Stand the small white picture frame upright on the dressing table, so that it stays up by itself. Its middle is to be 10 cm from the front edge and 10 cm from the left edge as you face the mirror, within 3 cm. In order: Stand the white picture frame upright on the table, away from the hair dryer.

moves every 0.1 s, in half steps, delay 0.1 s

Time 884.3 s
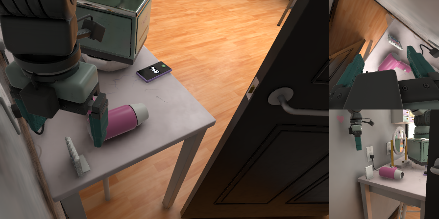C546 R474578308500600500402500519094e465474375

hold
R498506504500504500500
R495518511498508501500
R494526516495516503500
R494528516493526505500
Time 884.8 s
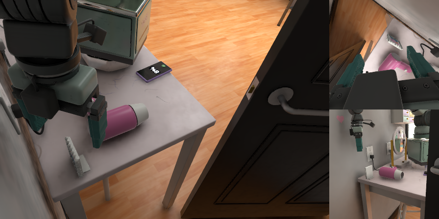C546 R473581309499600499403500524094e466474375

R492528517493532505500
R494530519493532505500
R494528519492532506500
R491528518492532506500
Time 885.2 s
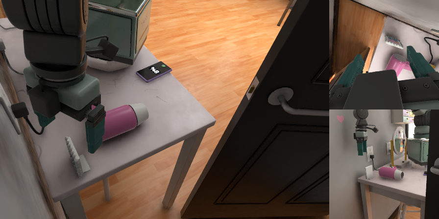C546 R472587313495600494411498545094e470473376

R491528518493534505500
R491530518493534505500
R492528520492534506500
R492528520492532506500
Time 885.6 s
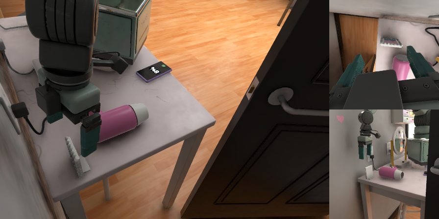C546 R470594317490599491425498566094e476474376

R490530521492532506500
R490532524493530505500
R492532524495522503500
R493528522
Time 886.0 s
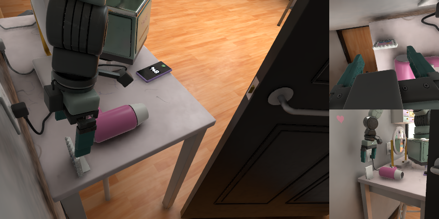C546 R468600322484598488442500581094e483476376

R494520516
R499508506500500500500
hold
R500500500
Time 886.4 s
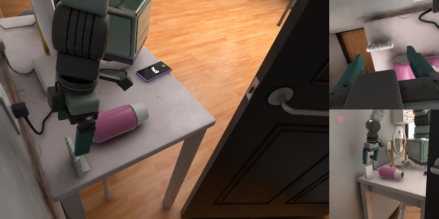C546 R467603324483598488444500583094e485478376

hold
R501508497
R502518492
R501536487
R496556483
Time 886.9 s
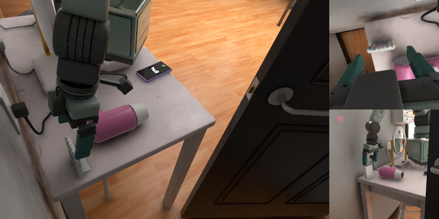C546 R467606323483598488444500583094e485480374

R493568486
R492568488
R491556494
R492542496500500500460
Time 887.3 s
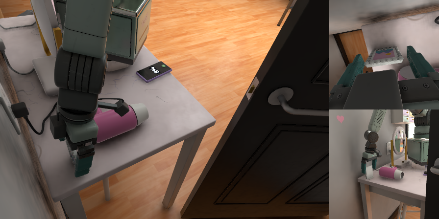C546 R466620320483598488444500583094e485490367

R495524496500500500460
R498512497500500500460
R499504498500500500460
R500500500500500500460
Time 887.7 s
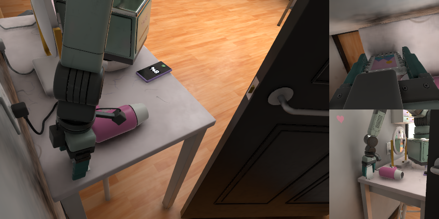C546 R465625319483598489444500583068e484495364

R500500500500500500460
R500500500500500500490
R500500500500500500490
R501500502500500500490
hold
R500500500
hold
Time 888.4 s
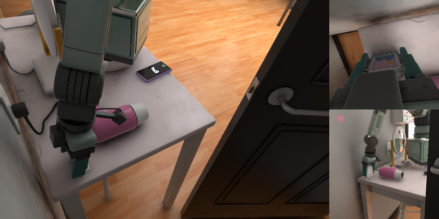C546 R465625319483598489444500583065e484495364

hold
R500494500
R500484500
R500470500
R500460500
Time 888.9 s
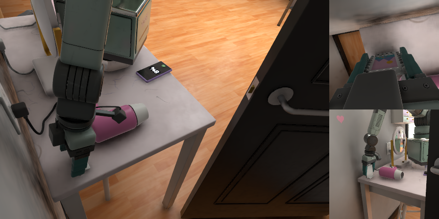C546 R465623320483598489444500583066e484494364

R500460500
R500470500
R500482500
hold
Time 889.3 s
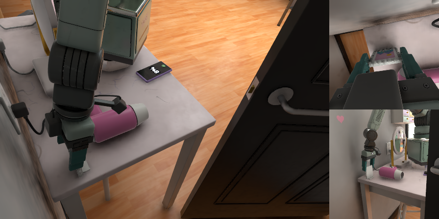C546 R465615319483598488444500583066e484488367

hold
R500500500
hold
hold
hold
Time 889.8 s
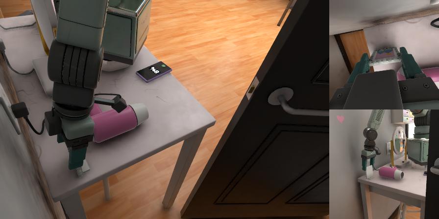C546 R465615320483598489444500583065e484488368

R500500500500500500529
hold
hold
hold
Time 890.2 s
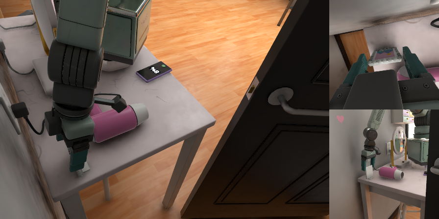C546 R465615320483598489444500583085e484488368

hold
hold
R500504500
R500514500
R498526501
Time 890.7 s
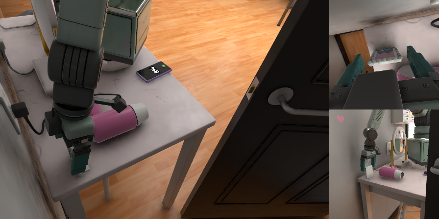C546 R465615320483598489444500583094e484488368

R498538501
R498540501
R498532501
R499520498500500500460
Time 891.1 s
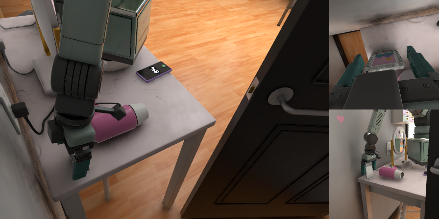C546 R465622320483598489444500583094e484493365

R499512498500500500460
R500504500500500500460
R500500500500500500460
R500500500500500500460
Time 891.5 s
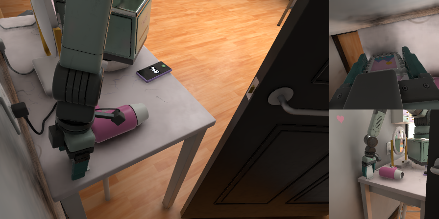C546 R464625320483598489444500583068e484496363

R500500500500500500490
R500500500500500500490
R500500500500500500490
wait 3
R500490500
R500480500
R500466500
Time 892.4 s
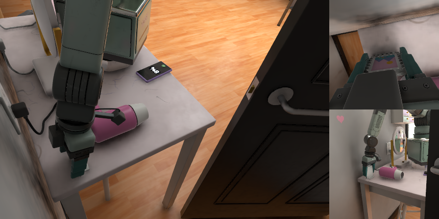C546 R464624320483598489444500583065e484495364

R500458500
R500464500
R500474500
R500486500
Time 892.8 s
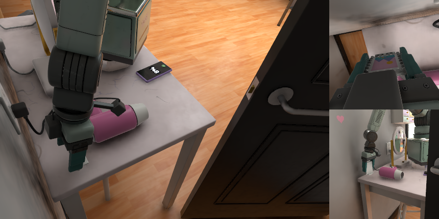C546 R464617320483598489444500583065e484489367

hold
hold
hold
R501484502
R504468502
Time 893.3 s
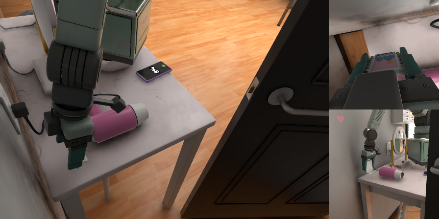C546 R464615320483598489444500583065e484488368

R514448510
R526438524
R545442542
R563462557500500500500
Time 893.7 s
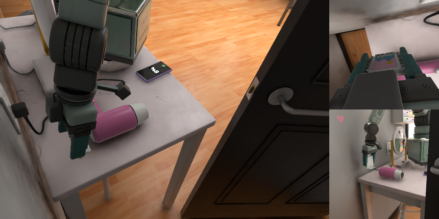C546 R467605322483598488444500583065e485480374

R573482569
R578494572
R577500571
R578500572
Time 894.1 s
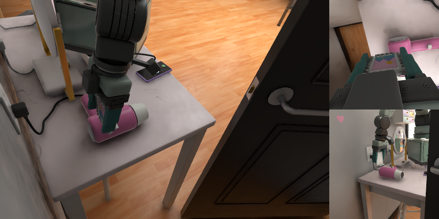C546 R482600336483598488444500583065e495473386

R578500572
R578500572
R577500571
R580500571
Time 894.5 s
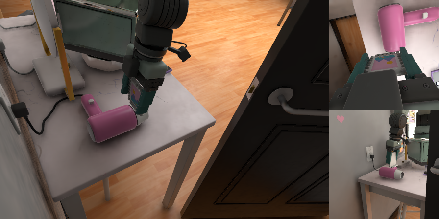C546 R499600351483598488444500583065e507471398

R577504571
R577510571
R569532562
R563554557
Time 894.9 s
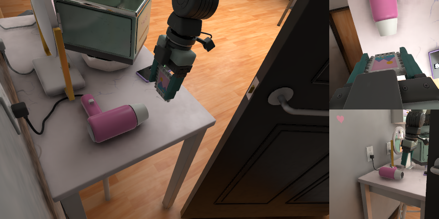C546 R515601367483598488444500583065e517472412

R540576538
R521584520
R507572507
R502554503
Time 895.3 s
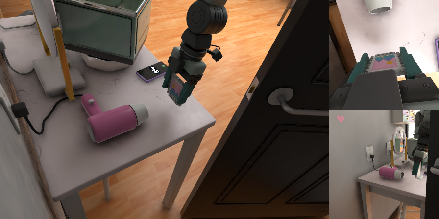C546 R525616375483598488444500583065e528483413

R502536499
R502524499
R500512500
hold
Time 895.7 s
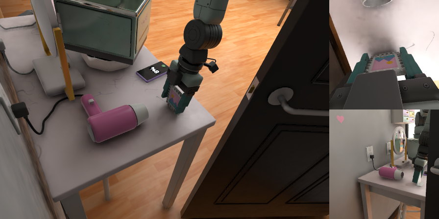C546 R525625376483598489444500583065e531490409

hold
R498500501500500500529
hold
hold
hold
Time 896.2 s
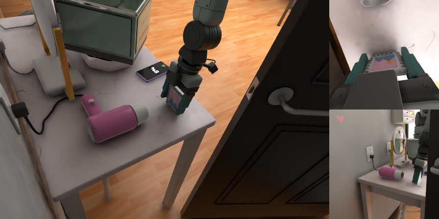C546 R525625376483598489444500583078e531491409

hold
hold
R502492499
R504478502
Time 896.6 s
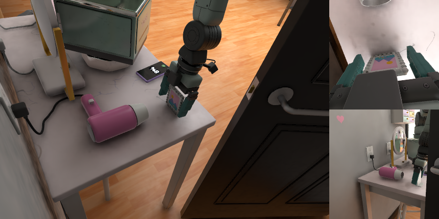C546 R525625376483598489444500583094e531491409

R509454506
R513428508e477444540
R517410510e466434550
R517408510e463436552
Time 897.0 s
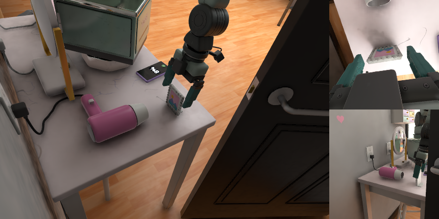C546 R527613377483598489444500583094e528483415

R514420510e468448546
R510440508e475464534
R505466504e485480517
Re495492506
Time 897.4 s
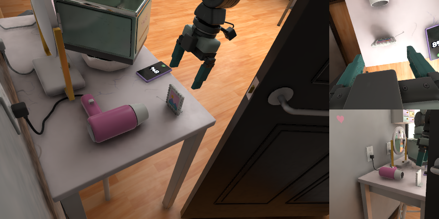C546 R530598379483598489444500583094e521472424

hold
hold
R501500502
hold
R500500500
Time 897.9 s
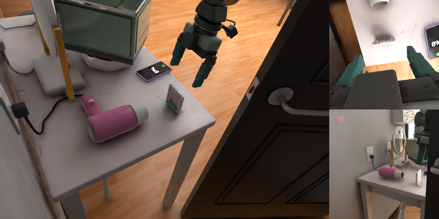C546 R530597379483598489444500583094e520471425

hold
hold
hold
hold
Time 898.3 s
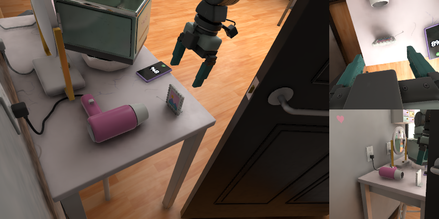C546 R530597379483598489444500583094e520471425

hold
hold
hold
hold
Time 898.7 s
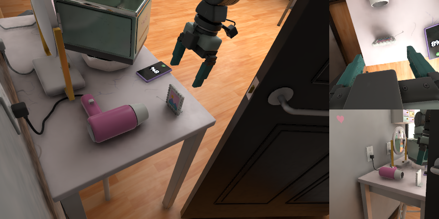C546 R530597379483598489444500583094e520471425

done
